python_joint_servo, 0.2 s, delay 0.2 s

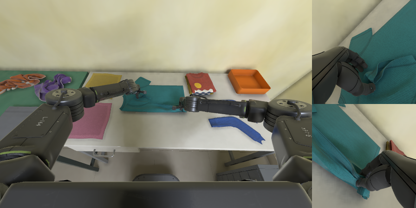R joints 66 42 -101 99 25 -58 85, 531 -157 822, 0 0 -100, 100 -3 0, 0, tips 13 32 105, 18 44 106, 5 43 106, -11 39 102, -23 40 92. L joints 69 21 -102 60 43 -41 66, 653 124 806, 0 0 -100, -100 2 0, 36, tips 13 -15 104, 18 -63 105, 4 -63 105, -10 -64 102, -24 -66 92. Torso joints 772. Base. Head 0 54. Camera 128 -1 1432, 58 0 -81, 0 -100 0
right.servo_j([1.146, 0.728, -1.763, 1.736, 0.444, -1.007, 1.490])
right.gripper.move(0.000)
right.move_thumb(0.013, 0.032, 0.105)
right.move_index(0.018, 0.044, 0.106)
right.move_middle(0.005, 0.043, 0.106)
right.move_ring(-0.011, 0.039, 0.102)
right.move_little(-0.023, 0.040, 0.092)
left.servo_j([1.197, 0.369, -1.774, 1.046, 0.752, -0.707, 1.154])
left.gripper.move(0.036)
left.move_thumb(0.013, -0.015, 0.104)
left.move_index(0.018, -0.063, 0.105)
left.move_middle(0.004, -0.063, 0.105)
left.move_ring(-0.010, -0.064, 0.102)
left.move_little(-0.024, -0.066, 0.092)
torso.move(0.772)
base.move(0.000, 0.000, 0.000)
head.move(-0.002, 0.948)

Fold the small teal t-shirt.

right.servo_j([1.191, 0.775, -1.773, 1.834, 0.468, -1.054, 1.497])
right.move_thumb(0.019, 0.073, 0.079)
right.move_index(0.015, 0.019, 0.093)
right.move_middle(0.004, 0.031, 0.099)
right.move_ring(-0.010, 0.038, 0.102)
right.move_little(-0.024, 0.040, 0.092)
left.servo_j([1.197, 0.369, -1.774, 1.047, 0.752, -0.708, 1.154])
left.move_thumb(0.013, -0.015, 0.105)
left.move_middle(0.004, -0.064, 0.106)
left.move_ring(-0.010, -0.063, 0.102)
